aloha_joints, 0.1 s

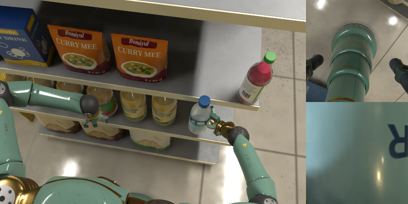R joints 37 69 -60 90 -25 33 -7, 428 -231 1032, 54 76 -37, -82 58 0, 51, tips 0 -31 96, 0 31 96. L joints 98 35 -126 113 -101 62 15, 338 114 992, 3 6 -100, 43 -90 -4, 60, tips 0 36 97, 0 -35 97. Torso joints 520. Camera 7 -177 1972, 41 10 -90, 18 -98 -3
[1.718, 0.619, -2.195, 1.979, -1.755, 1.074, 0.263, 0.72, 0.000, 0.036, 0.097, 0.000, -0.035, 0.097, 0.640, 1.205, -1.039, 1.570, -0.433, 0.569, -0.124, 0.61, 0.000, -0.031, 0.096, 0.000, 0.031, 0.096, 0.520]

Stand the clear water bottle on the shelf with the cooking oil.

[1.708, 0.636, -2.205, 1.981, -1.778, 1.067, 0.294, 0.73, 0.000, 0.036, 0.097, 0.000, -0.035, 0.097, 0.643, 1.207, -1.041, 1.573, -0.436, 0.569, -0.120, 0.43, 0.000, 0.002, 0.086, 0.000, -0.015, 0.072, 0.520]
